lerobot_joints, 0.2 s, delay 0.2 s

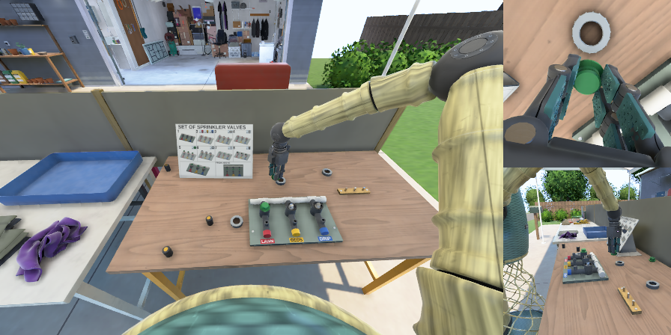R joints 124 25 38 102 -62 -52 113, 752 -128 90, 1 0 -100, -87 -50 -1, 28. Torso joints 609. Base. Head 0 41. Camera 134 -1 666, 76 -1 -65, -1 -100 0
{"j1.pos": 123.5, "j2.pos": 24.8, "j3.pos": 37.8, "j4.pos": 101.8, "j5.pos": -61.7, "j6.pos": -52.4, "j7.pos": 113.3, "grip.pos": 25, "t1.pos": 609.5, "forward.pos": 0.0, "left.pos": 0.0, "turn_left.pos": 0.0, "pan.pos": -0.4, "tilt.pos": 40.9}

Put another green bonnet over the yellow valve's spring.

{"j1.pos": 131.2, "j2.pos": 29.9, "j3.pos": 34.2, "j4.pos": 115.4, "j5.pos": -64.9, "j6.pos": -50.4, "j7.pos": 118.7, "grip.pos": 20, "t1.pos": 609.3, "forward.pos": 0.0, "left.pos": 0.0, "turn_left.pos": 0.0, "pan.pos": -0.4, "tilt.pos": 40.9}
